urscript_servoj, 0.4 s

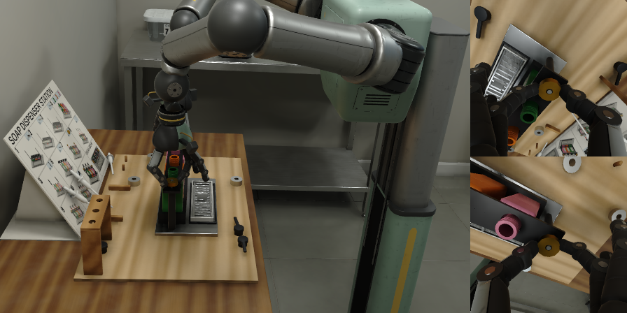R joints 110 24 -122 106 -63 10 -131, 505 -123 158, 1 0 -100, 52 -86 1, 22, tips 0 -21 144, 23 82 144, 0 19 146, -23 77 145. L joints 107 26 -118 105 -66 10 17, 504 126 158, -1 0 -100, 87 49 -1, 22, tips 0 22 144, 23 -78 145, 0 -18 146, -23 -78 145. Torso joints 837. Base. Camera 455 1258 764, -8 -90 -43, -100 6 6
servoj([1.9212, 0.4258, -2.1241, 1.8587, -1.1001, 0.1821, -2.2941]) # right
rq_move(210) # right
set_thumb([0.000, -0.021, 0.144]) # right
set_index([0.023, 0.082, 0.144]) # right
set_middle([0.000, 0.019, 0.146]) # right
set_ring([-0.023, 0.077, 0.145]) # right
servoj([1.8737, 0.4571, -2.0628, 1.8376, -1.1579, 0.1794, 0.2953]) # left
rq_move(211) # left
set_thumb([0.000, 0.022, 0.144]) # left
set_index([0.023, -0.078, 0.145]) # left
set_middle([0.000, -0.018, 0.146]) # left
set_ring([-0.023, -0.078, 0.145]) # left
set_torso([0.837])
set_base([0.000, 0.000, 0.0000])

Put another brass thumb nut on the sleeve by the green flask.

servoj([1.8374, 0.4613, -2.0085, 1.8397, -1.2036, 0.1375, -1.4469]) # right
rq_move(240) # right
set_thumb([0.000, -0.006, 0.139]) # right
set_middle([0.000, -0.003, 0.137]) # right
servoj([1.9558, 0.4062, -2.1817, 1.8474, -1.0566, 0.2297, -0.5840]) # left
rq_move(241) # left
set_thumb([0.000, 0.007, 0.138]) # left
set_middle([0.000, 0.004, 0.137]) # left
set_base([0.000, 0.000, 0.0004])
